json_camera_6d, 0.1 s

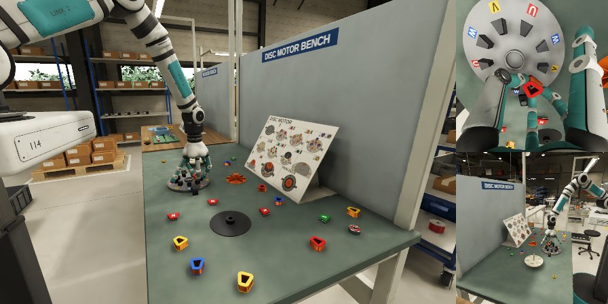R -132 99 866, 1 96 28, 79 16 -59, 31, tips 0 -23 146, 100 -32 140, 14 19 146, -13 19 146, -100 -32 140. Base. Camera 389, -1 -96 -28
{"arm": {"position": [-0.132, 0.099, 0.866], "rotation": [0.609, -0.232, 0.759, 0.793, 0.162, -0.587], "gripper": 0.031, "thumb": [0.000, -0.023, 0.146], "index": [0.100, -0.032, 0.140], "middle": [0.014, 0.019, 0.146], "ring": [-0.013, 0.019, 0.146], "little": [-0.100, -0.032, 0.140]}, "base": [0.000, 0.000, 0.000]}

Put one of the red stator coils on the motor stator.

{"arm": {"position": [-0.132, 0.103, 0.867], "rotation": [0.602, -0.232, 0.764, 0.799, 0.160, -0.580], "gripper": 0.016, "thumb": [0.000, -0.012, 0.140], "index": [0.100, -0.032, 0.140], "middle": [0.009, 0.010, 0.141], "ring": [-0.008, 0.010, 0.141], "little": [-0.100, -0.032, 0.140]}, "base": [0.000, 0.000, 0.000]}
